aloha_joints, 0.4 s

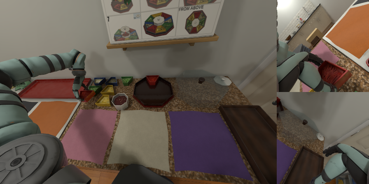R joints 68 92 -35 132 -134 94 -146, 479 -269 975, 0 0 -100, 100 0 0, 81, tips 13 -10 103, 18 89 104, 3 89 105. L joints 83 102 -85 88 -112 136 -30, 363 518 882, 0 0 -100, 94 33 0, 64, tips 13 -1 105, 18 -77 106, 4 -77 105. Torso joints 156. Base. Head 26 36. Camera 198 39 1265, 57 35 -74, 42 -90 -11
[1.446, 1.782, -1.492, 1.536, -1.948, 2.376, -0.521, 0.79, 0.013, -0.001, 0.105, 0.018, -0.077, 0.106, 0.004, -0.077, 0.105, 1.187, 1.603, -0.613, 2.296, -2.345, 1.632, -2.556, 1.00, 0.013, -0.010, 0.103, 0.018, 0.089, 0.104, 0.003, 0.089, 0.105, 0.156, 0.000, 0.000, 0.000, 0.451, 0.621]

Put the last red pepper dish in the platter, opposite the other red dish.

[1.518, 1.777, -1.493, 1.650, -2.107, 2.481, -0.664, 0.61, 0.014, -0.014, 0.106, 0.018, -0.069, 0.106, 0.004, -0.073, 0.105, 1.186, 1.603, -0.613, 2.296, -2.345, 1.632, -2.556, 1.00, 0.013, -0.010, 0.103, 0.018, 0.089, 0.104, 0.003, 0.089, 0.105, 0.156, 0.000, 0.000, 0.000, 0.450, 0.621]
